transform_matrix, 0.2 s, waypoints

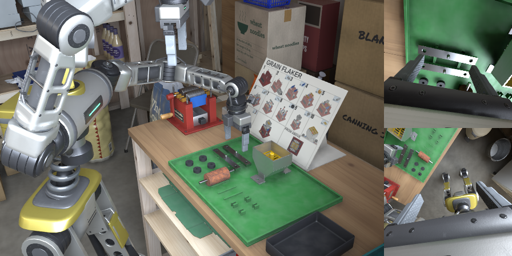R 339 39 506, 0 0 -100, 0 -100 0, 110. L 457 349 78, 0 0 -100, 64 -76 0, 94. Base. Camera 564 -904 817, -18 86 -48, 98 18 -5
right matrix: 1.000 0.001 0.000 0.339 0.001 -1.000 0.001 0.039 0.000 -0.001 -1.000 0.506; gripper: 0.110
left matrix: 0.765 0.644 -0.001 0.457 0.644 -0.765 0.001 0.349 0.000 -0.002 -1.000 0.078; gripper: 0.094
base: 0.000 0.000 0.000

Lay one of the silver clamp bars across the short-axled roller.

left matrix: 0.765 0.644 -0.001 0.457 0.644 -0.765 0.002 0.348 0.000 -0.002 -1.000 0.059; gripper: 0.054
